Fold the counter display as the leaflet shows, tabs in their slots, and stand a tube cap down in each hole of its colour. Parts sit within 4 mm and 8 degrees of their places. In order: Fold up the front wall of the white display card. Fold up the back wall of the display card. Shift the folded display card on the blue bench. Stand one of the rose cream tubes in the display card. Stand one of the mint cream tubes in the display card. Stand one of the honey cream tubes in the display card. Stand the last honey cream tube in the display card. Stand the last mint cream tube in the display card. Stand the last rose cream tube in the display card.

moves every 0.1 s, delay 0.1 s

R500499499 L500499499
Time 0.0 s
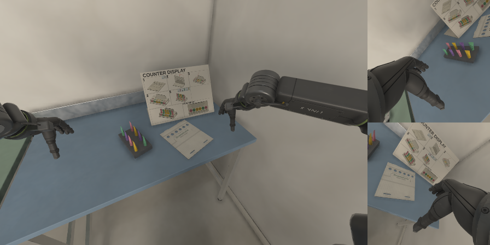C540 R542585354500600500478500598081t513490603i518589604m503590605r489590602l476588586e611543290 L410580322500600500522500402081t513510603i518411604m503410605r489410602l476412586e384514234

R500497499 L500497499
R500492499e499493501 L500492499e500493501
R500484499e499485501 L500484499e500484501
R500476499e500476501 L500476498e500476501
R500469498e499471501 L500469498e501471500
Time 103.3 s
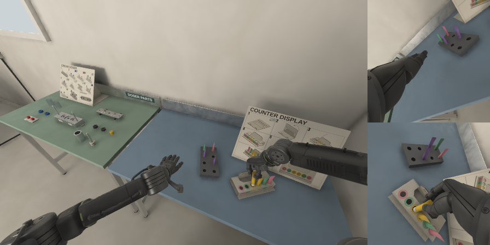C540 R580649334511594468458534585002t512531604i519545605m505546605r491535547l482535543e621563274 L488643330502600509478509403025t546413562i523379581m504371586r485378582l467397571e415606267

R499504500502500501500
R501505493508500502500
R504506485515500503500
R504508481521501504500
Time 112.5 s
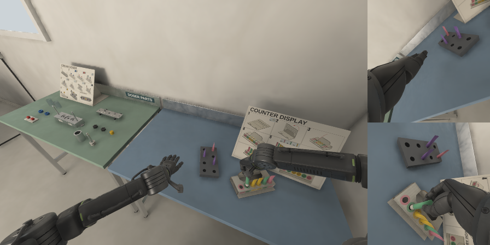C540 R574649334527593476471532590003t513531604i519547605m506546605r492535547l482535542e618564280 L488643330502600509478509403025t546413562i523379581m504371586r485378582l467397571e415606267

R501505492508500501500t500511496r500501499
R503506485515500503500
R504508482521500504500
R503510482523500505500
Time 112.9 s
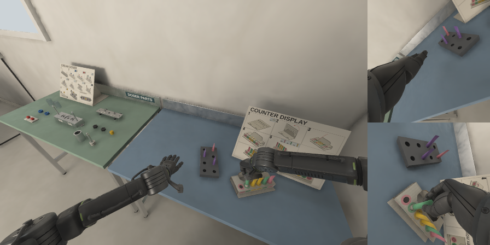C540 R574651333526595482470526592003t513531604i519547605m506546605r492536547l482535542e619564277 L488643330502600509478509403025t546413562i523379581m504371586r485378582l467397571e415606267

R501511486520500505500
R499510490516499504500
hold
R499503497505500501500
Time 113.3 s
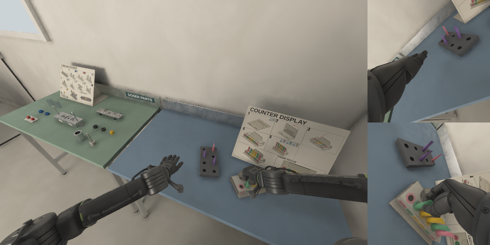C540 R575655329522598504470502595003t513531604i519547605m506546605r492536547l482535542e622565272 L488643330502600509478509403025t546413562i523379581m504371586r485378582l467397571e415606267

hold
R499499499501500500500
R499499499
hold
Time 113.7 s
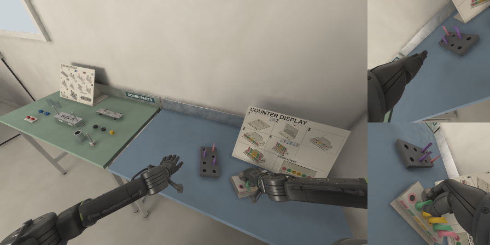C540 R575656329521597509470498595003t513531604i519547605m506546605r492536547l482535542e622565271 L488643330502600509478509403025t546413562i523379581m504371586r485378582l467397571e415606267

hold
R499500499t500505499i500497499m500497499
R499501499t501500500i500500501m500499500
Rt500499500i500501500m500501500
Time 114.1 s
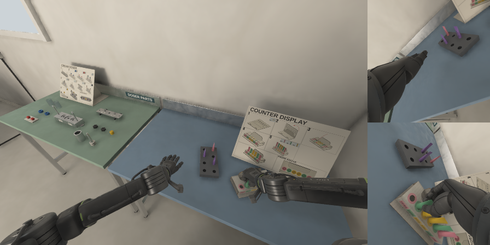C540 R575656329521597509469498595003t512530604i519547605m506546605r492536547l482535542e622565272 L488643330502600509478509403025t546413562i523379581m504371586r485378582l467397571e415606267

Rt500499500i500502500m500502500
Rt500498499i500503499m500503499
R500498499t500498500i500503500m500503500
R500486499t500492500i500509500m500510500r500499503l500499503
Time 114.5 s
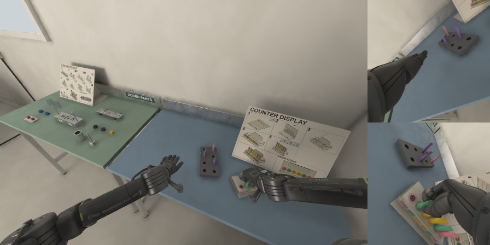C540 R575656329521597509469498595008t512528604i519549605m506548605r492536547l482535542e622565272 L488643330502600509478509403025t546413562i523379581m504371586r485378582l467397571e415606267

R498471500
R492458506t500495501r500498506l501498505
R485454513500498500500r500499503l500499502
R477463526500489500500l501498503
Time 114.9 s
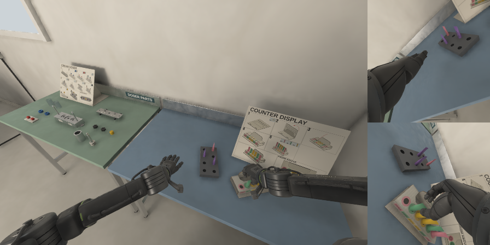C540 R574647330521597509469498595024t512521604i519557605m506557605r492535551l482534546e623562269 L488643330502600509478509403025t546413562i523379581m504371586r485378582l467397571e415606267

R472476537500480499500r500500502
R471488543500471499500l501499502e489504527
R473495544501467499500
R475497543501465499500r500500502
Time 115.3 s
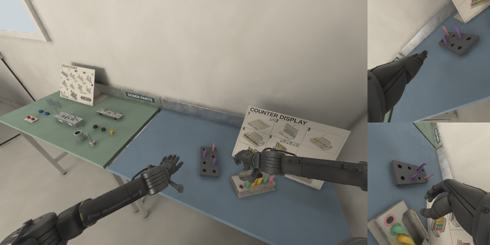C540 R565640342519597512449499586024t512521605i519557605m506558605r492534553l482532549e621562274 L488643330502600509478509403025t546413562i523379581m504371586r485378582l467397571e415606267

R477498542501465499500l500501501
R477498542501465499500
R477498542502465499500
R477497543502465499500
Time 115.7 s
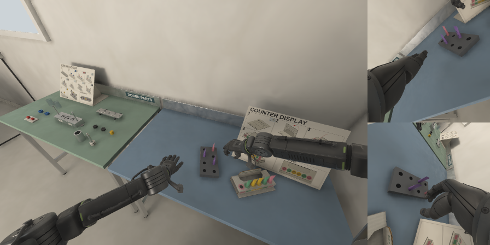C540 R558640356514597519420500559024t512521605i519557605m506558605r492534555l482533550e616563284 L488643330502600509478509403025t546413562i523379581m504371586r485378582l467397571e415606267

R477498544502466499500
R474501546502466500500
R472506546502469500500
R474511539501478501500
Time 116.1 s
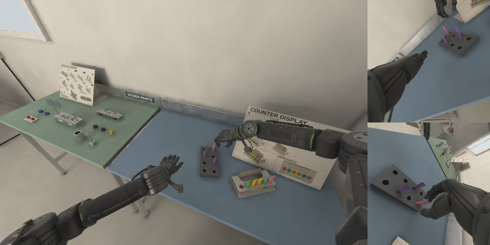C540 R550640372507597524403501525024t512521605i519557605m506558605r492534555l482533550e605565297 L488643330502600509478509403025t546413562i523379581m504371586r485378582l467397571e415606267

R480513530501488501500
R488511518
R494507509
hold
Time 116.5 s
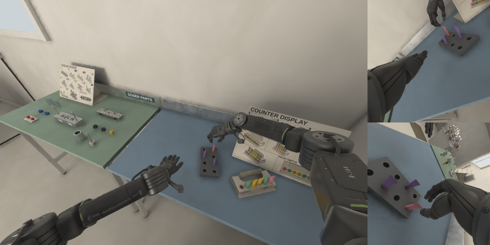C540 R544644382502597525401500510024t512521605i519557605m506558605r492534555l482533550e592573306 L488643330502600509478509403025t546413562i523379581m504371586r485378582l467397571e415606267

hold
hold
hold
R499506498t500507500i501495500m500496501e495501503
R499512498
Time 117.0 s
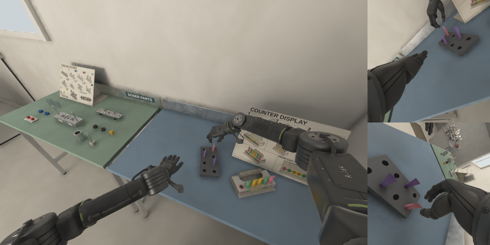C540 R544645382503597525401500510024t512521605i519557605m506558605r492534555l482533550e590574307 L488643330502600509478509403025t546413562i523379581m504371586r485378582l467397571e415606267

R500519498i500494500m500495500
R500522498t500506500i500494500m500494500
R500522498t500506500i500494500m500494500
R500518498t500506500i500494500m500494500
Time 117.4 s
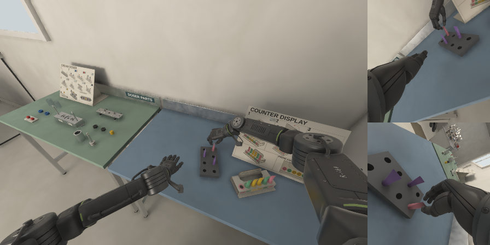C540 R544650382503597525401500510011t512528605i520551606m506552605r492534555l482533550e588577307 L488643330502600509478509403025t546413562i523379581m504371586r485378582l467397571e415606267

R499512498t500506500i500494500m500494500
Rt500503499i500497499m500498499
R499502498t502509497i499497498m499497498
R499498498t503515494i498495497m499495497r500500498l500500498
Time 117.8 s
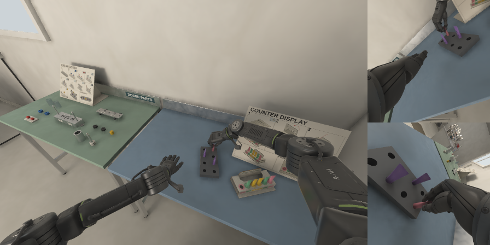C540 R544655382503597526401500510004t512530606i521547606m506548606r492534555l482533550e585580307 L488643330502600509478509403025t546413562i523379581m504371586r485378582l467397571e415606267

R499486499t503517493i498494497m499493496
R500471498500501499500i498492497r500500498
R503458490499506498500t502514495r499500498l501500498
R505455480498513497500r499500498e535458489
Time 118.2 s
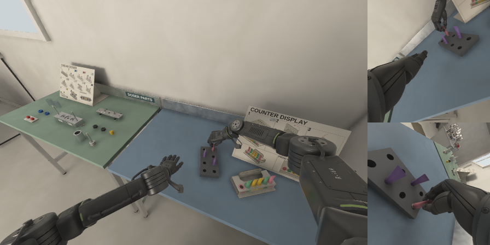C540 R544652382503597525401500511002t512533604i520548605m505548605r492534553l482533548e587578307 L488643330502600509478509403025t546413562i523379581m504371586r485378582l467397571e415606267

R509466466496521495500r500500498l501500498
R512481456494528494500
R513494449493532494500m500494497r500500498l500500498
R513499447493534494500
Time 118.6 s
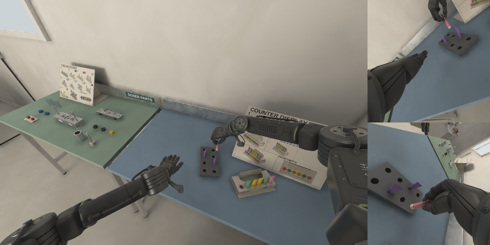C540 R547641374513597521405506530002t512533605i520547605m505548605r492534551l483533546e599564303 L488643330502600509478509403025t546413562i523379581m504371586r485378582l467397571e415606267

R513501447493534494500
R513501448493535493500t503515494r500501498l500501499
R514501449493535493500e514498485
R515501450493536492500
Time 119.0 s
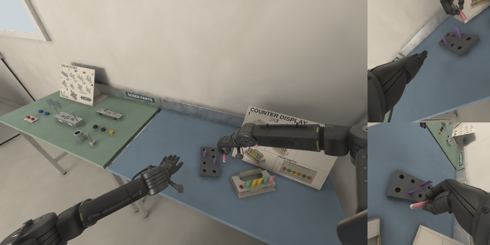C540 R552641356525597506423516562002t512533605i520547605m506548605r492534549l482533544e607558296 L488643330502600509478509403025t546413562i523379581m504371586r485378582l467397571e415606267

R516500450494535492500
R517502451493535492500t503514495r500501499l500501499
R520506454493533492500
R523510461494530493500
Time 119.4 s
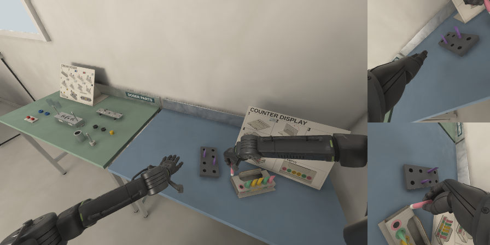C540 R557642340531594488454527585002t512533604i520547605m506548605r492535548l482534544e611558291 L488644330502600509478509403025t546413562i523379581m504371586r485378582l467397571e415606267

R524513475495521494500
R521515490497512496500
R515512499
R508508502
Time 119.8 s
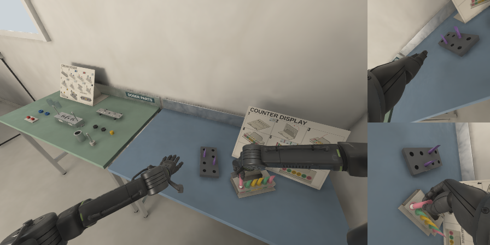C540 R565646330532591474480534592002t512533605i520547605m506548605r492536548l482535543e614560288 L488643330502600509478509403025t546413562i523379581m504371586r485378582l467397571e415606267

hold
hold
hold
hold
R501501500501502502500
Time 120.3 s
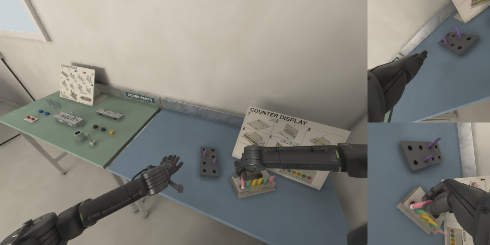C540 R567648330532591473481534592002t512533605i520547605m506548605r492536548l482535543e614560288 L488643330502600509478509403025t546413562i523379581m504371586r485378582l467397571e415606267

R502503502502503504500
R501503504502503504500
R500503504
R498503505
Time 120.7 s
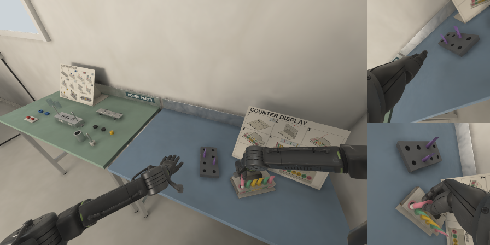C540 R568649332528592473483532593002t512533605i520547605m506548605r492536548l482535543e614561287 L488644330502600509478509403025t546413562i523379581m504371586r485378582l467397571e415606267

R498503504
R498503503
R500504499501500500500
R501505492508500501500
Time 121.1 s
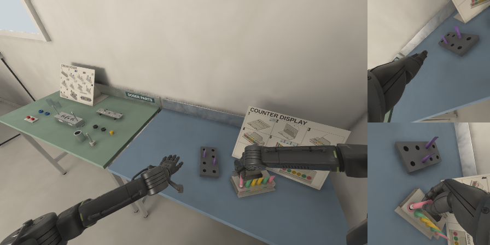C540 R567650333528592473483532593002t512533605i520547605m506548605r492536548l482535543e613561288 L488644330502600509478509403025t546413562i523379581m504371586r485378582l467397571e415606267

R503506484515500503500
R503508481521500504500
R503510482523500505500
R502511487520500505500
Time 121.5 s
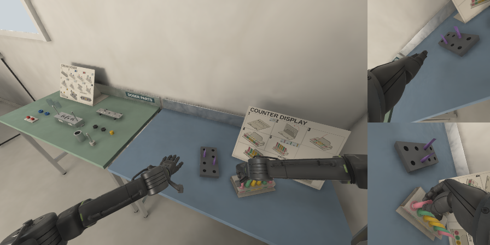C540 R568653330525596489482516597002t512533605i520547605m506548605r492536548l482535543e616563284 L488643330502600509478509403025t546413562i523379581m504371586r485378582l467397571e415606267

R500510491516500504500
R499507495510500502500
hold
hold
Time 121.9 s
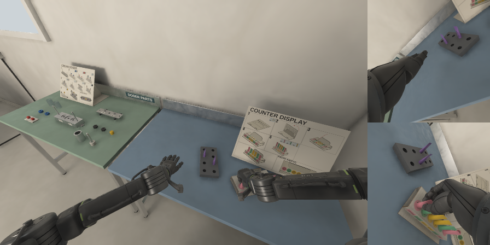C540 R568656328522597505482499598002t512533605i520547605m506548605r492536547l482535543e618566280 L488644330502600509478509403025t546413562i523379581m504371586r485378582l467397571e415606267

hold
hold
hold
hold
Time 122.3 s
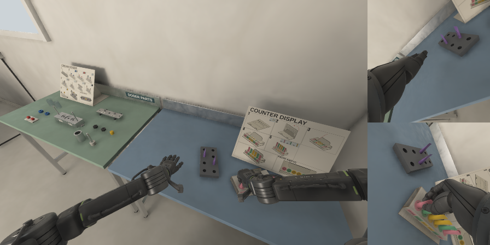C540 R568656328522597506482498598002t512533605i520547605m506548605r492536548l482535543e618566280 L488644330502600509478509403025t546413562i523379581m504371586r485378582l467397571e415606267

hold
hold
hold
hold
hold
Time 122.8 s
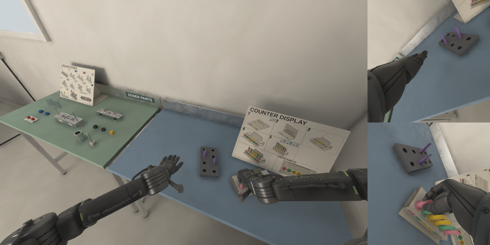C540 R568656328522597506482498598002t512533605i520547605m506548605r492536548l482535543e618566280 L488644330502600509478509403025t546413562i523379581m504371586r485378582l467397571e415606267

hold
hold
hold
R499501499t502511496i498493497m499496498
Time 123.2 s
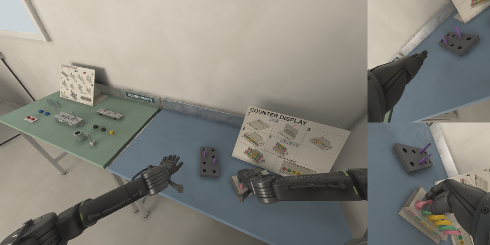C540 R568656328522597506482498598002t512533605i520547605m506548605r492536547l482535543e618566280 L488644330502600509478509403025t546413562i523379581m504371586r485378582l467397571e415606267

Rt501504499i499498499m500499499
Rt500499500i500501500m500501500
R500501499t500499500i500502500
Rt501498500i500502500m500502500
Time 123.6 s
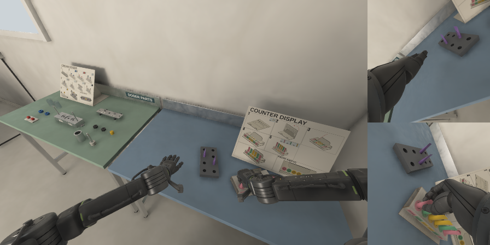C540 R568656328522597506482498598005t512531605i520548605m506549605r492536547l482535543e618566280 L488644330502600509478509403025t546413562i523379581m504371586r485378582l467397571e415606267

R500498499t501498500i500502500m500502500
R499486498t501494500i500505500m500506500r500499501l500500501
R501471498t500490499i500508500m500509500r500499504l500499503
R512460498501499502500t500492500m500506500r500499503
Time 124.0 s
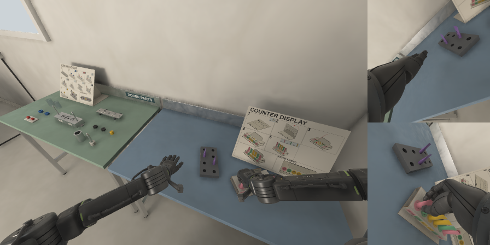C540 R568655327522597506482498598013t513527605i520552605m506553605r492535548l482535543e618566279 L488644330502600509478509403025t546413562i523379581m504371586r485378582l467397571e415606267

R526458498501499504500l500498504
R544465498501499507500r500498503l500500503
R557474498501499508500e518482432
R566481498501500509500l500500501e513485434
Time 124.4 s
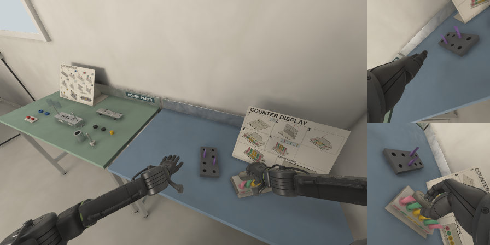C540 R578642327517598507481497598024t512521605i520558605m506557605r492534552l482533548e624559266 L488644330502600509478509403025t546413562i523379581m504371586r485378582l467397571e415606267

R568484498501500510500r500501503l501499502e508486442
R569484498501500510500e503480457 Le501498500
R567484497501499510500r500500501
R558486498502499508500r500500501
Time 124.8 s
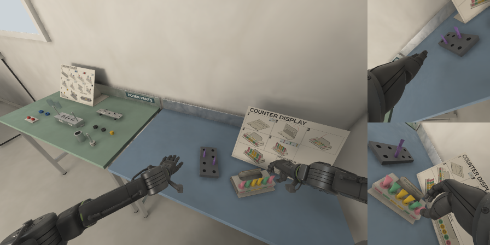C540 R599638327506600507481495598025t512520605i520558605m506557605r492534555l482533550e628554246 L488644331502600509478509403025t546413562i523379581m504371586r485378582l467397571e415606267

R545487500502500506500
R528491501
R516495501
hold
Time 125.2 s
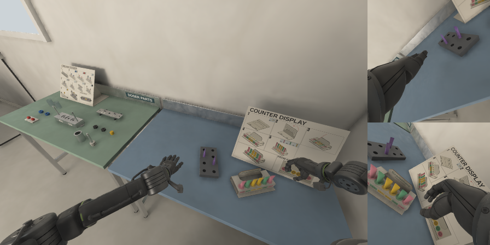C540 R613634327499600508481492598025t512520605i520558605m506557605r492533556l482533550e627543246 L488644331502600509478509403025t546413562i523379581m504371586r485378582l467397571e415606267

hold
R500499498
hold
hold
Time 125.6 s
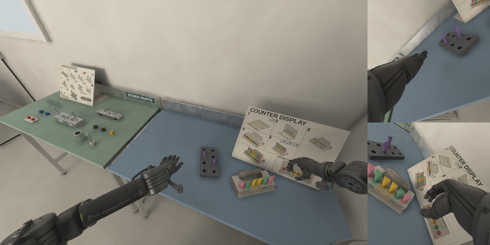C540 R615634327499600508481492598025t512520605i520558605m506557605r492533556l482533550e626540248 L488644330502600509478509403025t546413562i523379581m504371586r485378582l467397571e415606267

hold
hold
hold
hold
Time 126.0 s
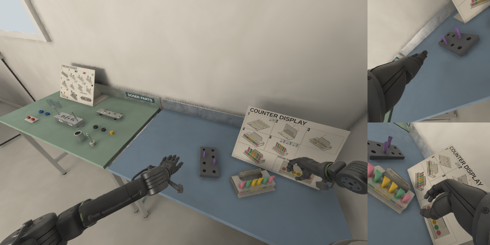C540 R615634327499600508481492598025t512520605i520558605m506557605r492533556l482533550e626540248 L488644330502600509478509403025t546413562i523379581m504371586r485378582l467397571e415606267

hold
hold
hold
hold
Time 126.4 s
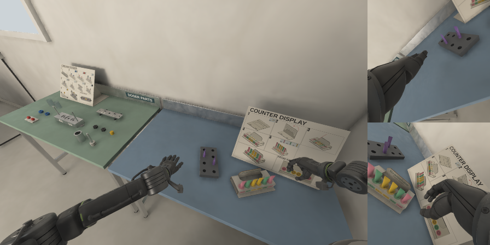C540 R615634327499600508481492598025t512520605i520558605m506557605r492533556l482533550e626540248 L488644330502600509478509403025t546413562i523379581m504371586r485378582l467397571e415606267

done
